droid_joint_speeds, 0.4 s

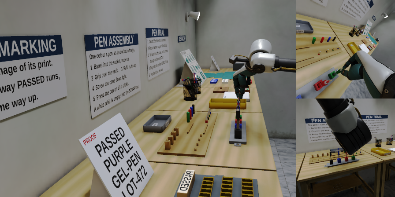R joints 6 32 91 -4 -75 60, 448 -519 134, 4 -7 -100, 54 -84 9, 0, tips 15 39 125, 16 56 126, 7 44 71, -10 41 63, -21 40 57. Torso joints 457. Base. Camera 381 800 394, 33 -92 -20, -94 -33 -5

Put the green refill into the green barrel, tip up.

[0.00, 0.00, 0.00, 0.00, 0.00, 0.00, 0.91, -0.002, -0.036, 0.003, -0.003, 0.031, 0.003, 0.000, 0.000, 0.003, 0.000, 0.000, 0.003, -0.001, 0.000, 0.003, 0.000, 0.000, 0.000, 0.000]
